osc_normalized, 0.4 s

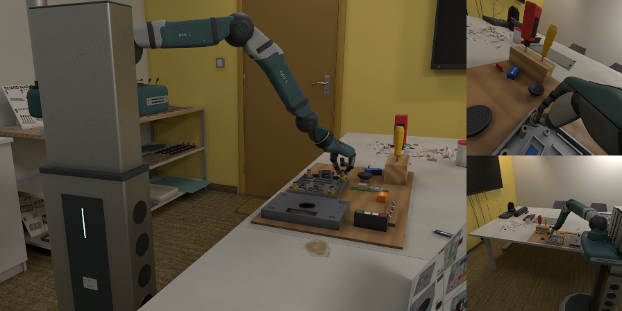R 448 -589 56, 36 0 -93, 11 -99 4, 2, tips 15 34 125, 16 58 126, 7 45 65. Base. Camera -902 -705 416, 91 35 -22, 36 -93 -1

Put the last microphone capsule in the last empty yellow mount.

[0.003, 0.004, -0.011, 0.000, 0.000, 0.000, 1.00, 0.000, 0.000, 0.000, 0.000, 0.000, 0.000, 0.000, 0.000, 0.000, 0.000, 0.000, 0.000]
